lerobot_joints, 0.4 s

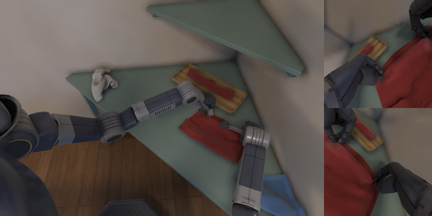R joints 28 50 -58 62 35 -57 9, 652 -178 15, 0 0 -100, 98 21 0, 0, tips 16 40 125, 23 56 125, 6 53 126, -10 40 64, -21 39 58. L joints -8 48 -23 49 7 -59 16, 665 16 16, 0 0 -100, -98 20 0, 0, tips 15 -37 126, 24 -53 125, 7 -49 126, -10 -40 66, -21 -39 59. Torso joints 553. Base. Camera 163 -210 776, 41 42 -81, 67 -74 -5
{"right_j1.pos": 28.4, "right_j2.pos": 49.9, "right_j3.pos": -58.1, "right_j4.pos": 61.8, "right_j5.pos": 34.9, "right_j6.pos": -56.6, "right_j7.pos": 9.4, "right_grip.pos": 0, "right_thumb_x.pos": 16.1, "right_thumb_y.pos": 39.7, "right_thumb_z.pos": 124.9, "right_index_x.pos": 23.4, "right_index_y.pos": 56.0, "right_index_z.pos": 124.9, "right_middle_x.pos": 6.2, "right_middle_y.pos": 52.8, "right_middle_z.pos": 125.8, "right_ring_x.pos": -10.1, "right_ring_y.pos": 39.9, "right_ring_z.pos": 64.3, "right_little_x.pos": -21.4, "right_little_y.pos": 39.0, "right_little_z.pos": 57.9, "left_j1.pos": -8.3, "left_j2.pos": 48.1, "left_j3.pos": -22.6, "left_j4.pos": 49.1, "left_j5.pos": 7.5, "left_j6.pos": -58.8, "left_j7.pos": 15.7, "left_grip.pos": 0, "left_thumb_x.pos": 15.4, "left_thumb_y.pos": -37.3, "left_thumb_z.pos": 125.6, "left_index_x.pos": 24.2, "left_index_y.pos": -53.2, "left_index_z.pos": 125.2, "left_middle_x.pos": 6.6, "left_middle_y.pos": -49.0, "left_middle_z.pos": 126.1, "left_ring_x.pos": -9.9, "left_ring_y.pos": -40.2, "left_ring_z.pos": 66.0, "left_little_x.pos": -21.5, "left_little_y.pos": -38.8, "left_little_z.pos": 59.3, "t1.pos": 553.2, "forward.pos": 0.0, "left.pos": 0.0, "turn_left.pos": 0.0}

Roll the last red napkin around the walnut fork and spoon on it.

{"right_j1.pos": 28.2, "right_j2.pos": 49.8, "right_j3.pos": -58.1, "right_j4.pos": 61.0, "right_j5.pos": 35.1, "right_j6.pos": -56.2, "right_j7.pos": 9.2, "right_grip.pos": 0, "right_thumb_x.pos": 17.6, "right_thumb_y.pos": 62.9, "right_thumb_z.pos": 114.6, "right_index_x.pos": 22.2, "right_index_y.pos": 47.6, "right_index_z.pos": 121.3, "right_middle_x.pos": 5.5, "right_middle_y.pos": 40.9, "right_middle_z.pos": 119.2, "right_ring_x.pos": -10.0, "right_ring_y.pos": 39.8, "right_ring_z.pos": 60.0, "right_little_x.pos": -20.3, "right_little_y.pos": 40.0, "right_little_z.pos": 54.3, "left_j1.pos": -8.4, "left_j2.pos": 48.0, "left_j3.pos": -22.6, "left_j4.pos": 48.0, "left_j5.pos": 7.6, "left_j6.pos": -58.3, "left_j7.pos": 15.7, "left_grip.pos": 0, "left_thumb_x.pos": 17.3, "left_thumb_y.pos": -62.0, "left_thumb_z.pos": 115.4, "left_index_x.pos": 21.1, "left_index_y.pos": -39.6, "left_index_z.pos": 121.1, "left_middle_x.pos": 4.4, "left_middle_y.pos": -37.8, "left_middle_z.pos": 119.9, "left_ring_x.pos": -9.8, "left_ring_y.pos": -40.2, "left_ring_z.pos": 61.4, "left_little_x.pos": -20.4, "left_little_y.pos": -39.9, "left_little_z.pos": 56.0, "t1.pos": 552.5, "forward.pos": 0.1, "left.pos": 0.0, "turn_left.pos": 0.0}
